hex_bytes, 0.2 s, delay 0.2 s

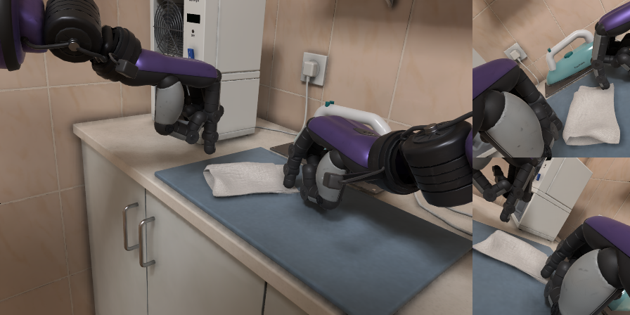R 147 339 708, -26 85 47, -16 -51 84, 0, tips 37 77 140, 37 104 219, 11 76 130, -17 70 116, -39 68 105. L -42 280 773, 29 94 18, -68 34 -65, 0, tips 37 -77 140, 30 -83 218, 10 -76 130, -18 -70 115, -39 -68 104. Camera 1204, 3 37 93, 100 -7 0

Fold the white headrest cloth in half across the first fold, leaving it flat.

7FF83E7A3800800800FFF800800800800800800800800800800800800800800800800800800800800800FFF800800800800800800800800800800800800800800800
